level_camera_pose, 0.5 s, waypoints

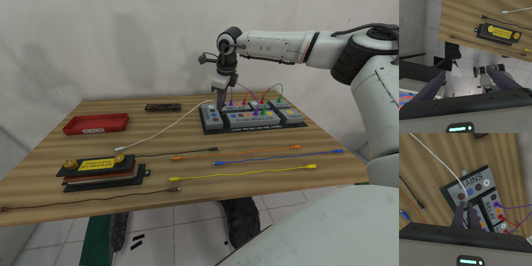R 93 325 547, 2 97 23, 45 -21 87, 12. L -449 153 59, 0 100 0, 88 0 48, 128. Base. Head -29 42. Camera 439, 0 66 75, 100 0 0
R523581387502597523545479587012 L388538265500600500588500548128 B500500500 E500500

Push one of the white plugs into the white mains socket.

R522581406467582546573491568000
